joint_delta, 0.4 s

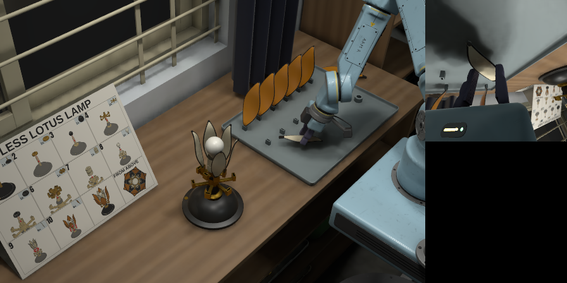R joints 45 61 35 136 36 -23 -88, 424 -31 46, 22 28 -93, -62 78 9, 32. Torso joints 531. Base. Camera -202 1042 1139, 50 -55 -67, -73 -69 2

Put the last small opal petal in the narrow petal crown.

R494461485427620756620468 B500500500
